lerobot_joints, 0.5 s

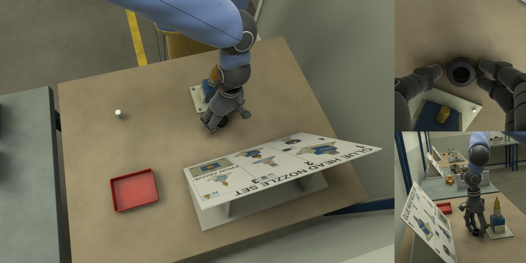R joints 127 15 -121 121 -55 21 -110, 602 22 24, 0 1 -100, 53 -85 -1, 55, tips 0 -40 176, 15 38 178, -15 38 178. Torso joints 517. Camera 941 -115 763, -38 6 -92, 10 99 2
{"j1.pos": 127.2, "j2.pos": 15.3, "j3.pos": -120.8, "j4.pos": 121.0, "j5.pos": -55.0, "j6.pos": 21.0, "j7.pos": -109.5, "grip.pos": 36, "thumb_x.pos": 0.0, "thumb_y.pos": -39.6, "thumb_z.pos": 176.5, "index_x.pos": 15.2, "index_y.pos": 38.2, "index_z.pos": 177.9, "middle_x.pos": -15.2, "middle_y.pos": 38.4, "middle_z.pos": 178.3, "t1.pos": 517.4}

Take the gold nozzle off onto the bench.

{"j1.pos": 132.1, "j2.pos": 17.0, "j3.pos": -117.8, "j4.pos": 121.3, "j5.pos": -57.1, "j6.pos": 27.1, "j7.pos": -109.6, "grip.pos": 25, "thumb_x.pos": 0.0, "thumb_y.pos": -33.1, "thumb_z.pos": 176.5, "index_x.pos": 15.2, "index_y.pos": 31.8, "index_z.pos": 177.9, "middle_x.pos": -15.2, "middle_y.pos": 31.5, "middle_z.pos": 178.3, "t1.pos": 517.5}
